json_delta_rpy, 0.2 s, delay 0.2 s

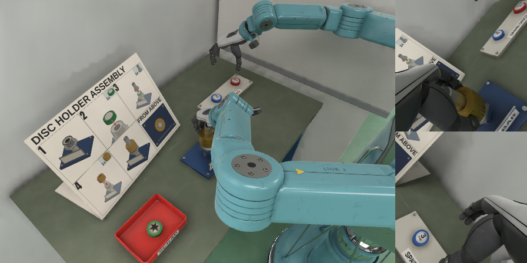R 666 -110 1012, 0 0 -100, 98 21 0, 80, tips 15 0 125, 21 94 125, 4 94 125. L 544 166 954, 0 0 -100, -97 26 0, 52, tips 16 -13 124, 21 -80 125, 3 -79 125. Camera 232 637 1607, 40 -53 -75, -80 -60 0

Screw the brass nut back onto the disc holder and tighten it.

{"right": {"position": {"x": -0.1, "y": 0.1, "z": 0.0}}, "left": {"position": {"x": 0.7, "y": 0.1, "z": 0.4}, "rotation": {"roll": -0.3, "pitch": -0.3, "yaw": -8.9}, "grip": 0.38, "thumb": {"thumb_x": -1.0, "thumb_y": -1.4, "thumb_z": -1.1}}}
